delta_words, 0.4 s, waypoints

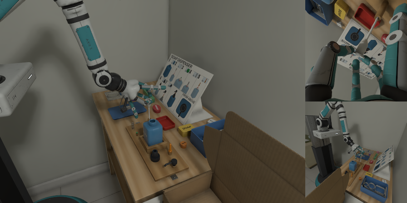R -26 454 836, 74 59 33, -22 -25 94, 25, tips 0 -21 145, 104 -33 137, 12 19 146, -10 14 144, -104 -33 137. Camera 633, -1 49 87, 100 2 0

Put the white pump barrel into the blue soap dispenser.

R right 5 up 71 near 39 cw 5 close 16t500505498i497500503m497492497r501499500l503500503
